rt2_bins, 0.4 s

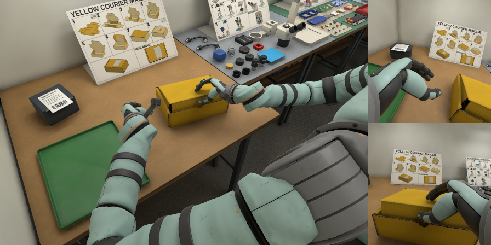R 529 9 106, 53 51 -68, 83 -49 27, 37, tips 13 17 104, 17 62 105, 5 71 105. L 562 207 130, 35 -75 -56, -91 -42 0, 30, tips 13 -18 104, 17 -60 105, 4 -61 106. Base. Camera 49 453 647, 55 -43 -72, -62 -79 0

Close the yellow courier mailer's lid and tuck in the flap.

0 123 130 123 132 179 119 114 128 126 128 128 131 128 128 132 128 128 128 128 128 128 128 160 128 128 128 128 128 128 128 128 128 128 128 128
